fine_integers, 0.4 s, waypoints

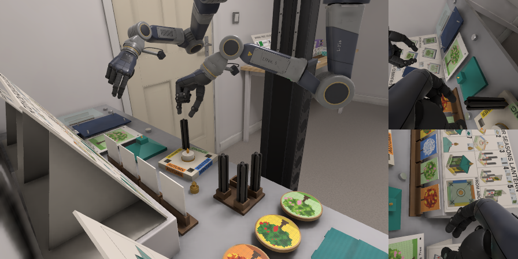R 431 -363 989, 38 -27 -88, 67 74 6, 22, tips 15 28 124, 24 65 125, 6 65 125, -10 40 66, -21 39 59. L 335 -131 939, 46 4 -89, -12 99 -2, 18, tips 15 -25 124, 15 -71 125, 7 -45 66, -10 -41 58, -22 -39 53. Base. Camera 814 391 1204, -63 -65 -42, -69 72 -6
43082,-36318,98858,9795,24748,-1601,2216,1507,2806,12386,2366,6528,12505,647,6516,12534,-963,3995,6610,-2144,3931,5942,33548,-13077,93869,-1640,26524,99,1779,1469,-2548,12380,1523,-7131,12495,654,-4525,6598,-993,-4072,5827,-2196,-3935,5267,0,0,0

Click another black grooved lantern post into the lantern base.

43062,-36308,98869,9795,24742,-1602,2240,1518,2792,12389,2366,6548,12510,647,6525,12511,-969,4010,6614,-2118,3933,5980,35110,1452,94762,-662,26516,145,1848,1478,-2401,12387,1522,-7061,12553,657,-4416,7380,-991,-4036,6458,-2167,-4002,5816,-4,-1,-2
